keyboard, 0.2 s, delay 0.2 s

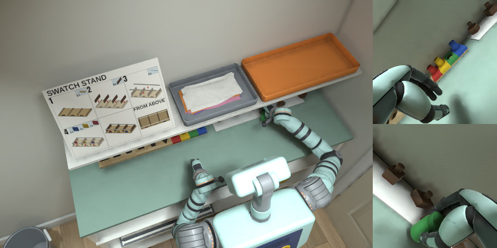R 345 1369 895, -3 99 15, -23 -15 96, 26, tips 12 19 104, 18 57 105, 4 58 105. L -8 1346 591, -9 97 23, 34 24 -91, 18, tips 13 -24 104, 18 -54 105, 3 -55 105. Base. Camera 1449, -3 85 53, 100 4 0

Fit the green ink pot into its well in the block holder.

R> a39 f1 s13 q2 x15 L> x1
